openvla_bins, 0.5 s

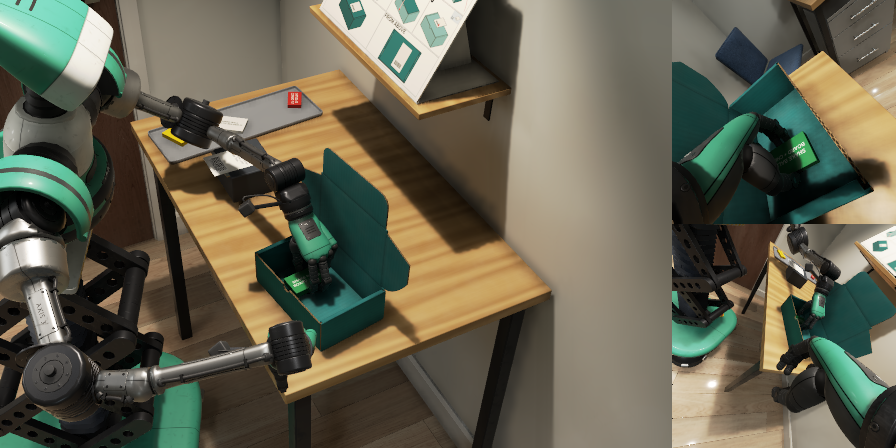R -89 249 1396, -2 74 67, -6 -67 74, 26, tips 14 27 125, 24 67 125, 6 67 126, -10 41 66, -21 39 59. L -55 112 1726, -1 75 66, -58 -55 61, 45, tips 15 -13 124, 25 -72 126, 6 -73 125, -10 -43 56, -22 -42 51. Base. Camera 1255, 2 -75 -66

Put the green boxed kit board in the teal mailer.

128 128 128 128 128 128 68 128 128 128 128 128 128 128 128 128 128 128 128 128 128 128 127 133 132 128 128 128 126 127 145 131 129 117 131 128 121 130 128 128 128 128 128 128 128 128 128
